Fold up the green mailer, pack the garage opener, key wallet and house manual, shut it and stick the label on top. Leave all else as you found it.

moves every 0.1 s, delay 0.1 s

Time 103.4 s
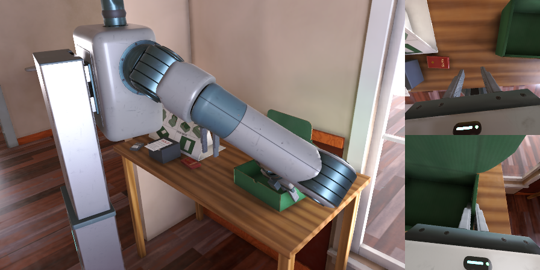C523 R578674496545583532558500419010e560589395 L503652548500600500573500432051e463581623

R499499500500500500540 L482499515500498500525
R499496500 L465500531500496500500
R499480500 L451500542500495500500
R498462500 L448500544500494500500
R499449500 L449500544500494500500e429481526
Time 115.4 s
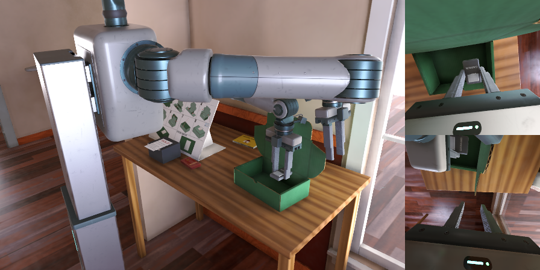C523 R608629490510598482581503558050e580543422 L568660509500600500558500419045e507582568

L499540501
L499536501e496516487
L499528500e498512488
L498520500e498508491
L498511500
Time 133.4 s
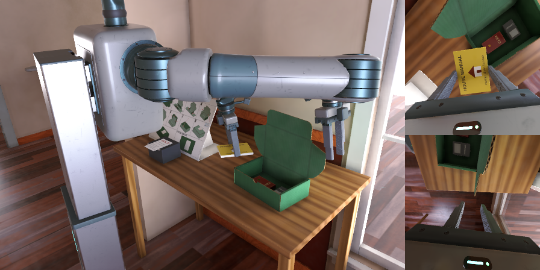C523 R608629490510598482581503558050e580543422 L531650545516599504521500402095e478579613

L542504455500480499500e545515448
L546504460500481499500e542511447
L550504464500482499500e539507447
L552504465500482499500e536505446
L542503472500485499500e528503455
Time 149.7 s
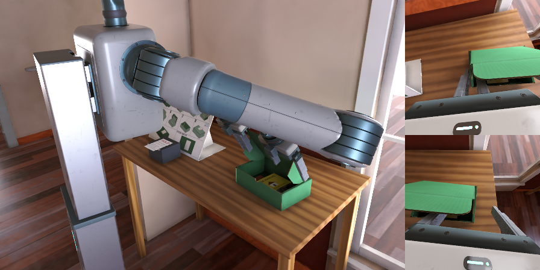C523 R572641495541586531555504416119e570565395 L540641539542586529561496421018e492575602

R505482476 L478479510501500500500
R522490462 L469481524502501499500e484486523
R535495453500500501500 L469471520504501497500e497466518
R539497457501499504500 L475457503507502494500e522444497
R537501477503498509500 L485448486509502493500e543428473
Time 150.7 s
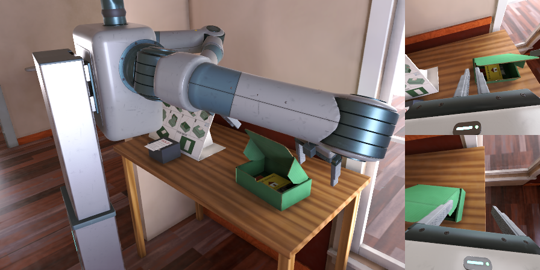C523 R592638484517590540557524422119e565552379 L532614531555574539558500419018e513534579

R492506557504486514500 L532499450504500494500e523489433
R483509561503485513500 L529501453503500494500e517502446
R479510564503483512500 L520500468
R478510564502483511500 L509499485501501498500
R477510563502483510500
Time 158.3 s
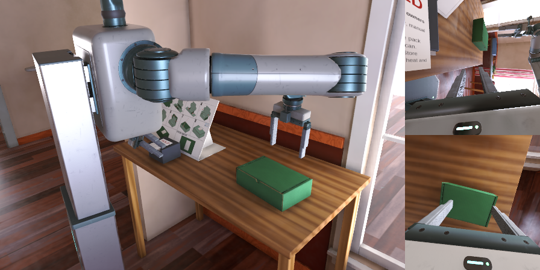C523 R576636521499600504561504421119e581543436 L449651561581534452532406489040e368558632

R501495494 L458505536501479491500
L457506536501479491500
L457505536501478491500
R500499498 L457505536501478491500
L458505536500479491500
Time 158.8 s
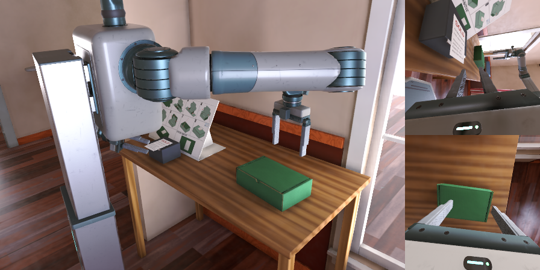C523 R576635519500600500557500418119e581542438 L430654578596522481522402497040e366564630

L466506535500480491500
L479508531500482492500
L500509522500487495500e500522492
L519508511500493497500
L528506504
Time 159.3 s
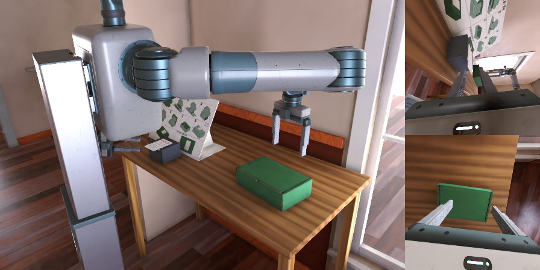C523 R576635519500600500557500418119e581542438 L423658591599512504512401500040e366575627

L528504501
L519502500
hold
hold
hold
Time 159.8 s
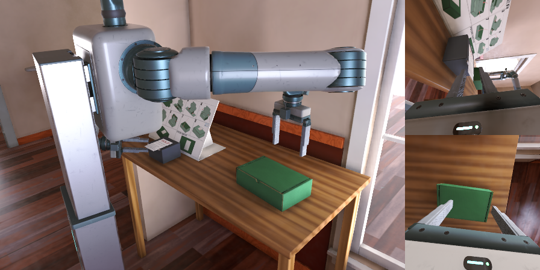C523 R576635519500600500557500418119e581542438 L431659591599512505512401501040e368576627

hold
hold
L501499498
R500500498 L501500497
hold
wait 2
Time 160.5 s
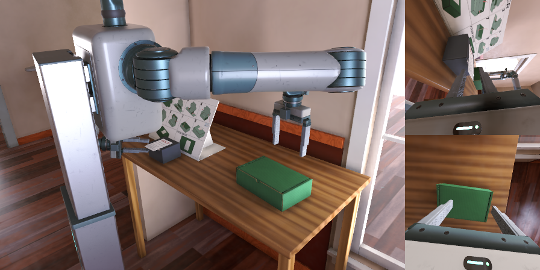C523 R576635519500600500557500418119e581542438 L431659591599512505512401501040e368576627

R500499498500500500460 L500499499500500500460
R500499498500500500460
R500499498500500500460
R499499499500500500461
hold
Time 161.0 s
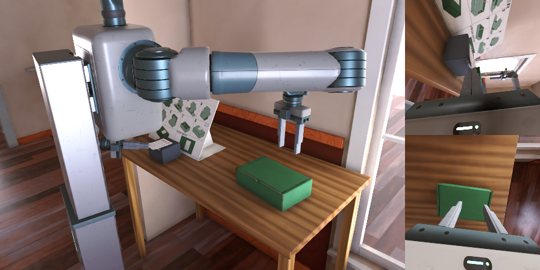C523 R576635519500600500557500418040e581542437 L431659591599512505512401501000e368576627

hold
L500498499
R501499498 L500492499
R502499498500499499500 L500483499
L500470499501500502500
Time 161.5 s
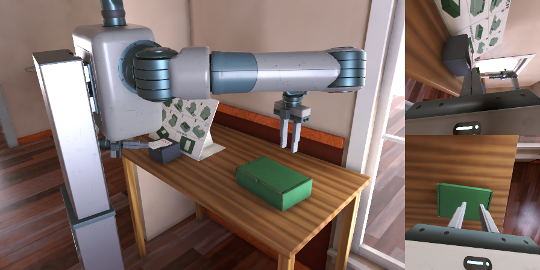C523 R577635519500600500557500418040e581542438 L431657591599512505512401501000e367574627

L501458497501500503500
L511454491
L524459484501501502500
L539472476501502500500
L549485471
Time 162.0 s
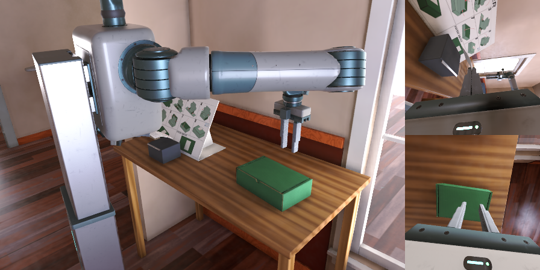C523 R577635519501600500558499418040e581542438 L438640587599516505516401500000e363559629

L554495468501502499500
L555499467501502499500e522535502
L555500466501503499500
L556499466501503499500
L555499466501502499500
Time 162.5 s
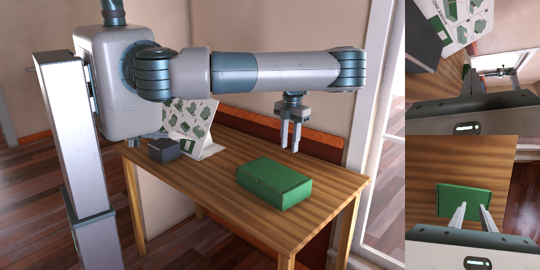C523 R577635519500600500558499418040e581542438 L463639572599514502514401498000e372574630

L555499467502502499500
L555499467e538543494
L555499467501502499500e542542493
L555499466501502499500e545542491
L555499466501502499500e546540488
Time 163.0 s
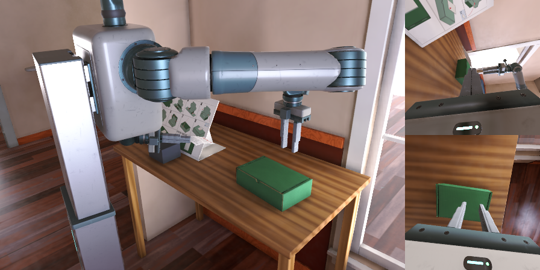C523 R577635519500600500558499418040e581542438 L487639557599512500512401496000e389594626

L555499467501502499500e549538486
L555499467501502499500e551535484
L555499467502502499500e552532482
L555499467e553529481
L554499468501502500500e554525479
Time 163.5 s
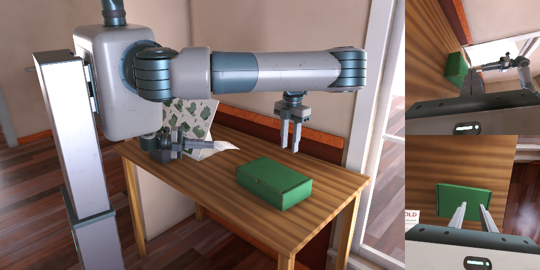C523 R577635519500600500558500418040e581542438 L512639542599510497510401493000e411610617

L554500467501502500500e554523478
L554499467501502499500e554519477
L555499467501502499500e554516475
L555499468501502499500e554512474
L555500468502502500500e553510473
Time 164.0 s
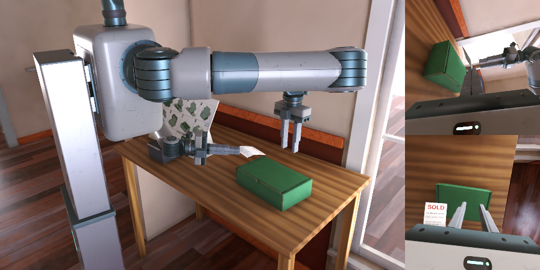C523 R577635519500600500558500418040e581542438 L537639527600508495508401492000e434619606

L554499468e552507471
L552499469501501500500e548505471
L537498478e534502479
L517499488500501500500
L503500497
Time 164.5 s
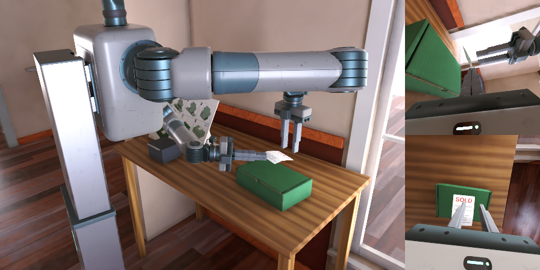C523 R577635519500600500558500418040e581542438 L556639515599508493507401490000e452622594

hold
L498499501
hold
hold
R499499500
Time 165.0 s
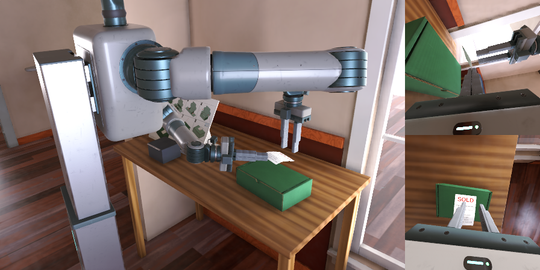C523 R577635519500600500558500418040e581542438 L556639515599508493507401490000e452621595

L498499501
hold
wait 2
R499499500
hold
R498505502 L499506499
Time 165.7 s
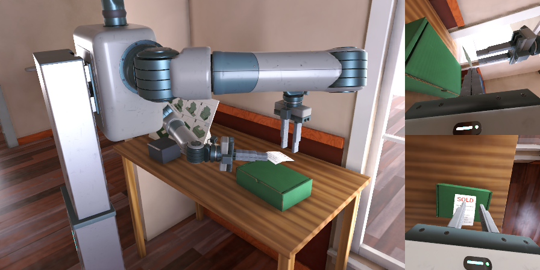C523 R577635519500600500558500418040e581542438 L556639515599508493507401490000e451621595

R496516504 L499520496
R494528506 L499532494
R494534507 L498535494e497510487
R493535508 L497531495e498508489
R493535507 L496525496e499506491
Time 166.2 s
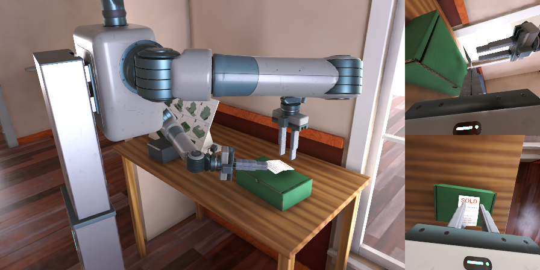C523 R575646522500600500558500418040e580549442 L556651513599508493507401490000e450625590

R494533505 L496519497
R496528503 L497510498
R498523501 L498504499
R499521500e497513506
R499517500e498508503
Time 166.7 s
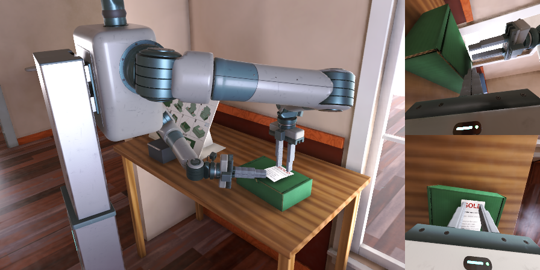C523 R574659523500600500558500418040e578557445 L555656512599508493507401490000e449627588

hold
R499505500
hold
hold
L499499499501501500515
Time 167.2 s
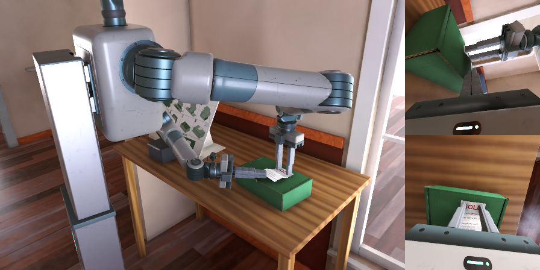C523 R574661523500600500558500418040e578558446 L555657512599508493507401491000e449627588

hold
hold
L499501500500500500500
L496500499
L492497495
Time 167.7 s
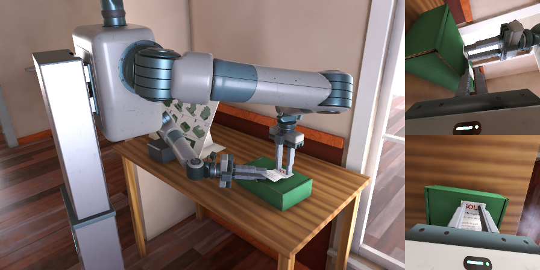C523 R574661523501600500558500418040e578558446 L555656512599508493507401490015e449627588

L485493490
L478487485
L475477485e492503499
L474462486e495499504
R498499499 L471452490e495497507
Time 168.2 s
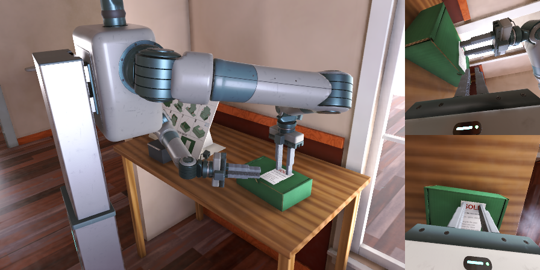C523 R574661523501600500558500418040e578558446 L546649507599508493507401490015e445628588

R497492498 L465451493e489498509
R490488492 L457456496e483500508
R477490484 L450460498e477502507
R471499479 L446463498e474504506
R478509484 L445465498e472505504
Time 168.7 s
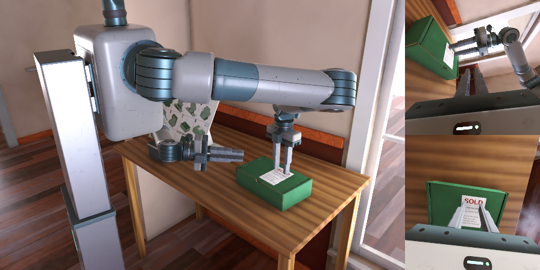C523 R568659519501600500558500418040e579556442 L527629505599509492508401490015e438628592

R489513492500500501500 L455470499e476504501
L473482500
R499500499
R497492498
R491487493
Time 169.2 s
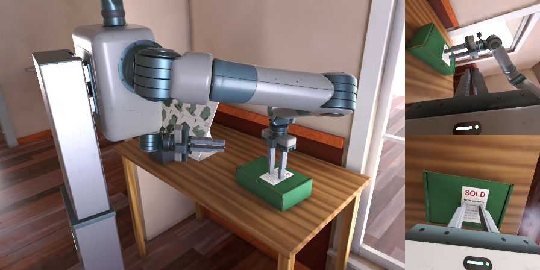C523 R565661517500600500558500418040e579558441 L515622506599508493507401490015e431630592

R479489485
R474499480 L498499499
R479510484
R489514492
R496511498
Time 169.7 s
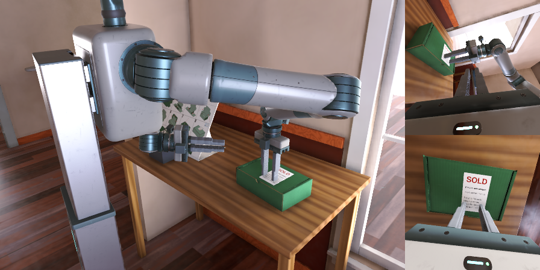C523 R557661511500600500558500418040e579559437 L515622505599508493507401490015e431630592

hold
hold
R500489498
R503474496e504480493
R510461491
R516457484
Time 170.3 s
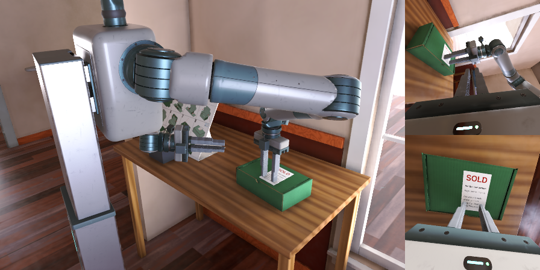C523 R558657510500600500558500418040e580554434 L516622506599508493507401490015e431630592

R523460476
R528463471
R531466469
R531467469
R531467470e497477464
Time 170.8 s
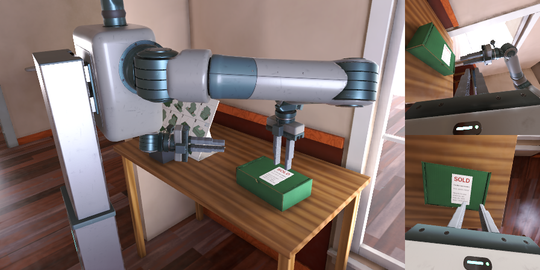C523 R569640499500600500558500418040e580543417 L515622505599508493507401490015e431630592

R529468471
R520477480
hold
hold
hold
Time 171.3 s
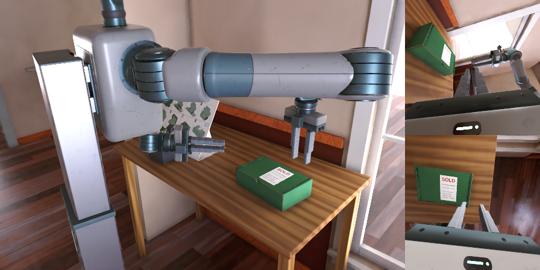C523 R579630489500600500558501418040e578538408 L515622505599508493507401490015e431630592

hold
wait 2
R498499500
L498500499
hold
hold
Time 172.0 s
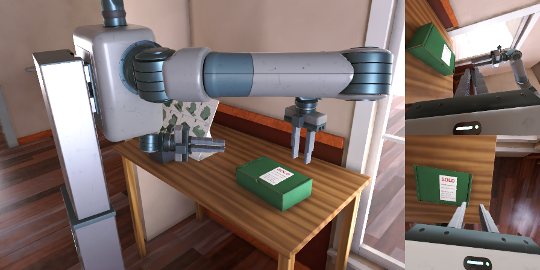C523 R579630489500600500558500418040e578538408 L515622505599508493507401490015e431630592

hold
hold
hold
hold
hold
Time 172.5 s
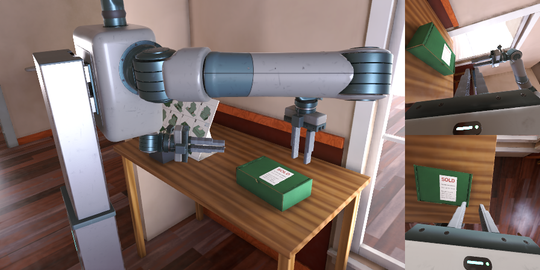C523 R579630489500600500558500418040e578538408 L515622505599508493507401490015e431630592

hold
hold
hold
hold
hold
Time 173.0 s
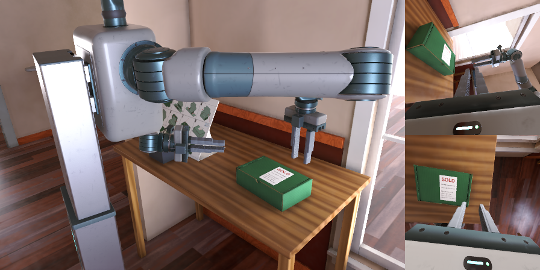C523 R579630489500600500558500418040e578538408 L515622505599508493507401490015e431630592

done
